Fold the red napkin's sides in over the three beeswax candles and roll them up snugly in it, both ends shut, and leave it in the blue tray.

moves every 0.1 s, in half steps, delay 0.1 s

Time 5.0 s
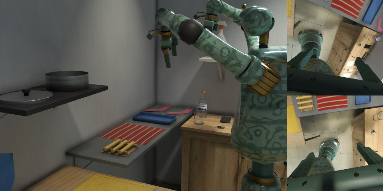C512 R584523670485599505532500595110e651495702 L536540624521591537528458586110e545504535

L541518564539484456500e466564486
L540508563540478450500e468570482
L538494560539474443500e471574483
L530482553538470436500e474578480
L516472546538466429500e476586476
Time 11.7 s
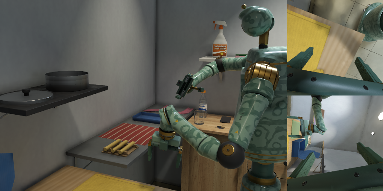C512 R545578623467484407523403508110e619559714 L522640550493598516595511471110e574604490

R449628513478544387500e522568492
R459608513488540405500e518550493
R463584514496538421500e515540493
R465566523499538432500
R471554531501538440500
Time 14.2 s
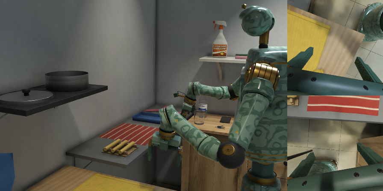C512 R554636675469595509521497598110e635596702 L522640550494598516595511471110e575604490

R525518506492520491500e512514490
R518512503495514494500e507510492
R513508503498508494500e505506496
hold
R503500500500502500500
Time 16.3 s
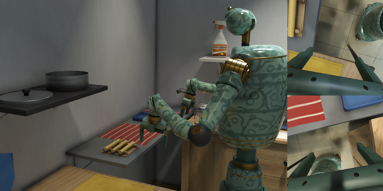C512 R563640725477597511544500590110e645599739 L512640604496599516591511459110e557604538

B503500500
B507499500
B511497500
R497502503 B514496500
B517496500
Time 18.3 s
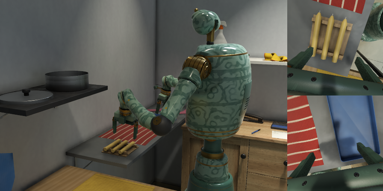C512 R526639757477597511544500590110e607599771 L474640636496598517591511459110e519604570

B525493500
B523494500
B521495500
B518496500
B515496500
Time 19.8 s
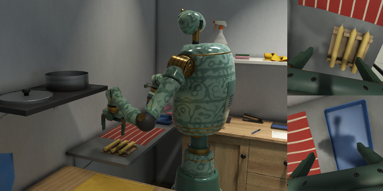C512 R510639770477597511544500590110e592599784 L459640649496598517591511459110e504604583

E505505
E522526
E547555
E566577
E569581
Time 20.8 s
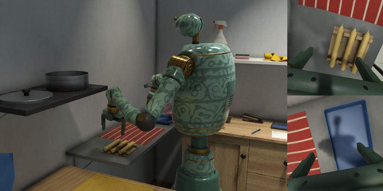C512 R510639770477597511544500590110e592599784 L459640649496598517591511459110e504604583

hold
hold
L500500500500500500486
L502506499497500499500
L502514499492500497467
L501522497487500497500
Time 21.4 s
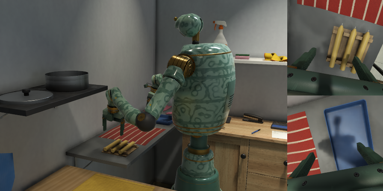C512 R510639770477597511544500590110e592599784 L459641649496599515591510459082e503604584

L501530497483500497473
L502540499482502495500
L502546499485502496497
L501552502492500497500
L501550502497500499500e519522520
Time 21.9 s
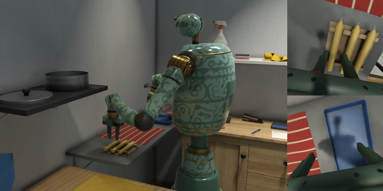C512 R510639770477597511544500590110e592599784 L459653649500600501590500457036e502607590

L501536502498500501500
L502522499
L500510500
hold
hold
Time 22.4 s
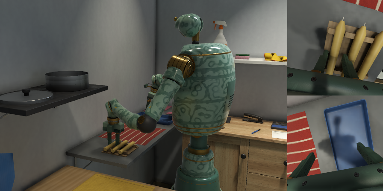C512 R510639770477597511544500590110e592599784 L459659650500600500590500457036e504609592

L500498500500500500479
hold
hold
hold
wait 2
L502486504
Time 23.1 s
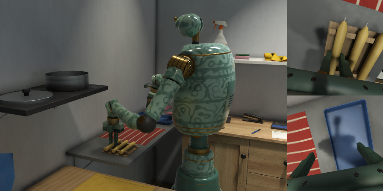C512 R510639770477597511544500590110e592599784 L459659650500600500590500457020e504609592

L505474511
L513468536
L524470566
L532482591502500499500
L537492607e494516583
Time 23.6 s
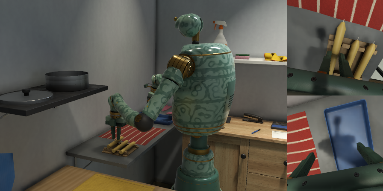C512 R510639770477597511544500590110e592599784 L463653660500600500590500457021e501609597

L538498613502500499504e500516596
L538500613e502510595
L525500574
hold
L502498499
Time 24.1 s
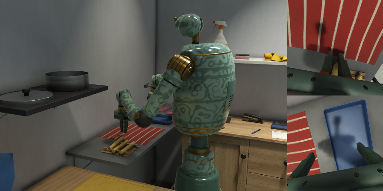C512 R510639770477597511544500590110e592599784 L471652686500600500590500457015e500612620

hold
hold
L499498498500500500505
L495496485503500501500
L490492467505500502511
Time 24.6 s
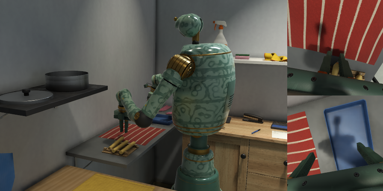C512 R510639770477597511544500590110e592599784 L471652685500600500590500457020e500612619

L483486444511500504500
L476480425513500505512
L475478417515500504500e514494411
L476480420515500504504e520492419
L481484438511500504500e516488437
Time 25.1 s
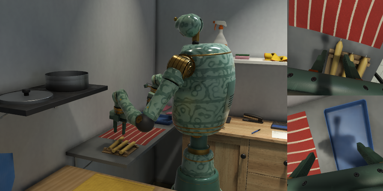C512 R510639770477597511544500590110e592599785 L465648667497599512590508458047e502611601

L486490458505500502500e511490459
L492496479503500501500
L499498494
hold
hold
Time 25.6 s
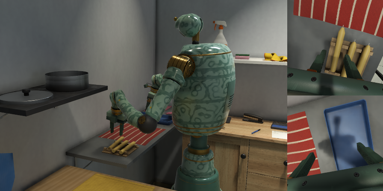C512 R510639770477597511544500590110e592599784 L463646659495598517590512458047e505609591

L501512497496500497497
L501524493493498495491
L502536490490498489500
L503546487489498487500
L503544492492498493500
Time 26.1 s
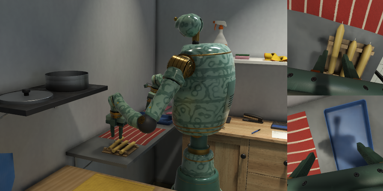C512 R510639770477597511544500590110e592599784 L463654657502599510591502459038e505610593

L501536497496500497500
L502524499497500499500
L502514499
L500506500
hold
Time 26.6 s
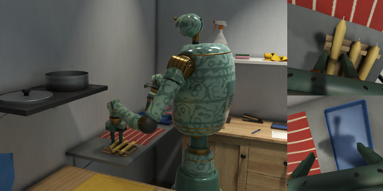C512 R510639770477597511544500590110e592599784 L463660657504600508591500459038e506611594

hold
L500500500500500500477
hold
hold
hold
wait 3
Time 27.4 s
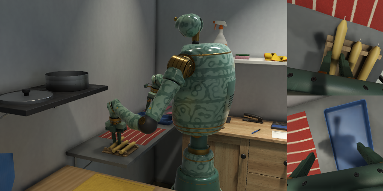C512 R510639770477597511544500590110e592599784 L463660657504600508591500459020e506611594

hold
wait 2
L504486503
L504474509
L511468532e491502522
L517470558
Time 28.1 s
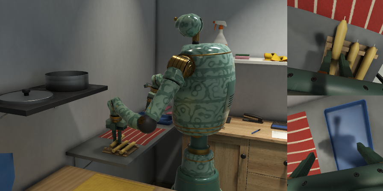C512 R510639770477597511544500590110e592599784 L464656658504600508591500459020e505610594

L525480583
L531492599498500501500
L533498604496502502500e497510593
L533498604495502503500
L534498606495502504500
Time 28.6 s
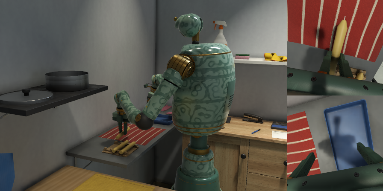C512 R510639770477597511544500590110e592599784 L472653686503600504591499458020e502613619

L531500605497502504500
L531504599498502501500
L529510591498502501500
L523522574
L517534552501500502500
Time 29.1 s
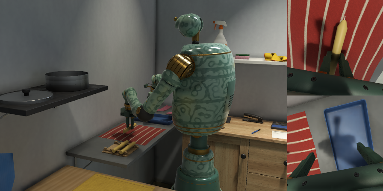C512 R510639770477597511544500590110e592599784 L480655710501600500590499456020e503610639

L509536527
L503532510
L501522502
L501514497
hold
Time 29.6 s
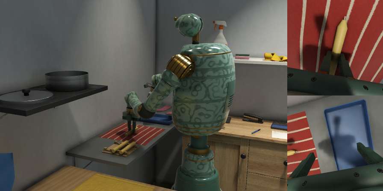C512 R510639770477597511544500590110e592599784 L482662715500600500590500456020e504608645

L499506498
hold
hold
L501502497500500500510
L500496496500500500505
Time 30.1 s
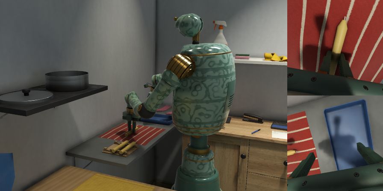C512 R510639770477597511544500590110e592599784 L482662716500600500590500456025e504608646

hold
hold
L500490500
L499480498500500500504
L497466484
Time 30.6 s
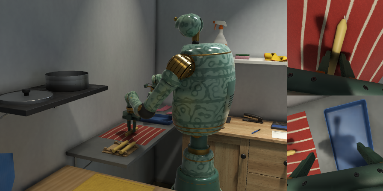C512 R510639770477597511544500590110e592599784 L481660715500600500590500456025e504608645

L491458464500500500508
L483464435503500501500
L481474407504500500500
L482482391504500500500e502524399
L482484386505500502505e507518392
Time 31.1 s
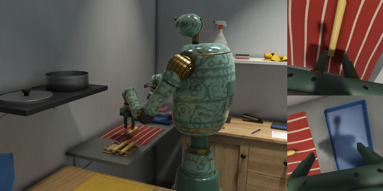C512 R510639770477597511544500590110e592599784 L478652699499600503590502456037e503612632

L484486385508500503500
L486486385508500503500
L484486385507500501500e515490386
L484486385507500501504e521484389
L485486387507500501500e527476391
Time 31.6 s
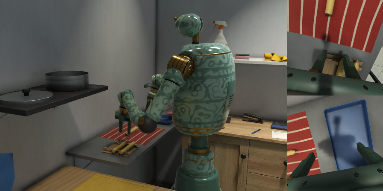C512 R510639770477597511544500590110e592599784 L473648668497599512590508457046e506613601

L486486395506502504500e529470401
L489490419504502503500e526474425
L493494445503500501500
L496496473
hold
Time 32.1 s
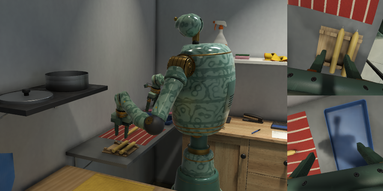C512 R510639770477597511544500590110e592599784 L470645646495598517590512458046e513607578

hold
L500500500
L500502500500500500497
L501510497495500498500
L502522495487500497494
L501536493480500496500
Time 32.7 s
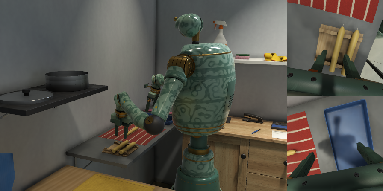C512 R510639770477597511544500590110e592599784 L470646645496599516590510458043e512606577

L503546492477500494500
L501544493484500495500
L500536496492500497500
L501524497
L502514499e510510506
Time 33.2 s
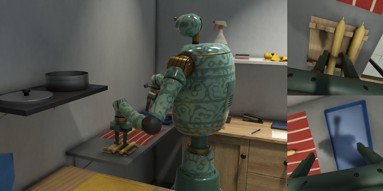C512 R510639770477597511544500590110e592599784 L470657644500600501590500457037e510608583

hold
hold
L500500500
L500500500500500500478
hold
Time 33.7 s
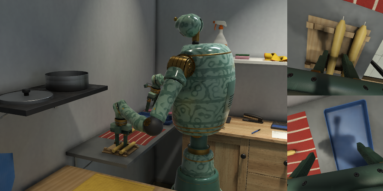C512 R510639770477597511544500590110e592599785 L470659644500600500590500457037e512610584

hold
hold
hold
hold
hold
hold
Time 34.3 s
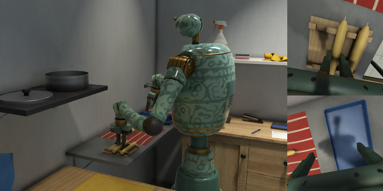C512 R510639770477597511544500590110e592599785 L470659644500600500590500456020e512610584

hold
hold
L501486502
L505474511
L513470536
L520472564
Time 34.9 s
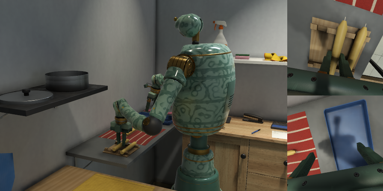C512 R510639770477597511544500590110e592599785 L470657645500600500590500457020e510609584

L526480590e479518571
L530492606500498500500e486524589
L532498611e489520597
L533500613e494516597
L533500613e499512598
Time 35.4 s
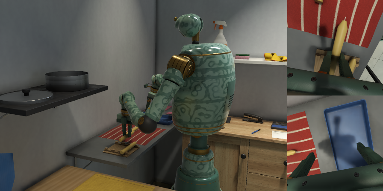C512 R510639770477597511544500590110e592599784 L478652669500600499590500457020e505613604

L532500611e504506598
L531502609e507500597
L531506605e512494592
L527518591
L520530573504500500500
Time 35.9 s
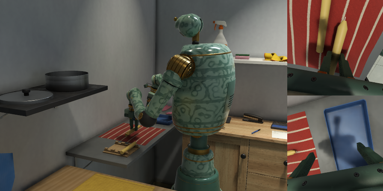C512 R510639770477597511544500590110e592599785 L486653700500600498590500457020e506614631

L513536545
L506536522
L503528505
L502516499
L501508497
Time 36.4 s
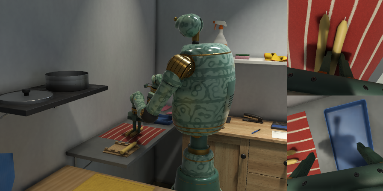C512 R510639770477597511544500590110e592599784 L490662711499600500590500457020e508613640

hold
hold
L501504497499500498510
L501502497499500498505
hold
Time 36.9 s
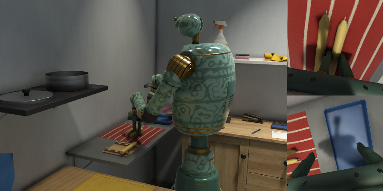C512 R510639770477597511544500590110e592599784 L490662711500600500590500456030e508612640

L499498498
L499490498
L500480496500500500505
L497466484
L492458466500500500507
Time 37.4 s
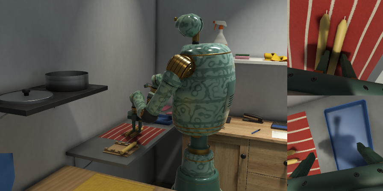C512 R510639770477597511544500590110e592599784 L489658710500600500590500456030e508613639

L485462434501500502500
L483470406503500501500
L485480392505500502500
L487484386508500503505
L487486384507500501500e513500380
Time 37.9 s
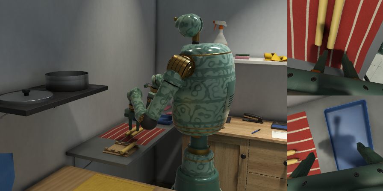C512 R510639770477597511544500590110e592599785 L485651685498600505590504457042e507616615

L487486384507500501500e519492384
L488486385508500503500e521482380
L488486385506502504504e527472382
L489486387506502504500e533464386
L490486393507502501500e537456393
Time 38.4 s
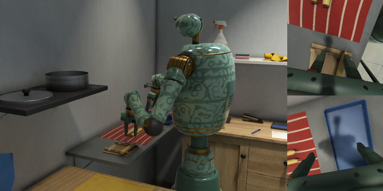C512 R510639770477597511544500590110e592599784 L482647654496599513590510457046e514610582

L491490418505500502500
L493494445503500501500
L498496472
hold
hold
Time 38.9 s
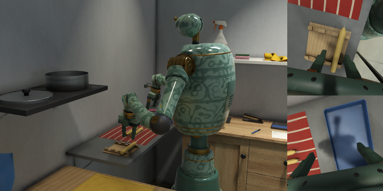C512 R510639770477597511544500590110e592599784 L480645641495598517590511458046e519603569

hold
L501512497495500498497
L504524494487500497491
L505538491480500496500
L505546488479502494500e494518525
L505544491485502496500
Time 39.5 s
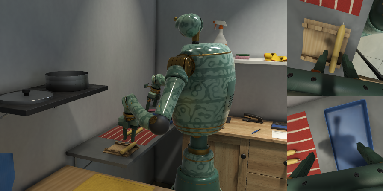C512 R510639770477597511544500590110e592599784 L481652639498600506590504456037e517606573

L502536495492500497500
L501524497
L500514500498500501500
hold
hold
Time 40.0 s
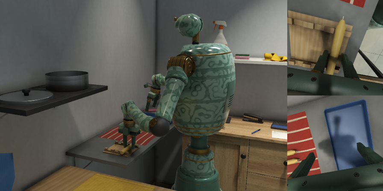C512 R510639770477597511544500590110e592599785 L481659638500600500590500456037e519608575

L502500499
L502500499500500500478
hold
hold
hold
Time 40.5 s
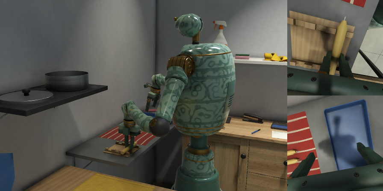C512 R510639770477597511544500590110e592599785 L481660638500600500590500456020e519608575

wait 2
L502486504
L503474512
L509470536
L516470564502498499500
L522480590e474530575
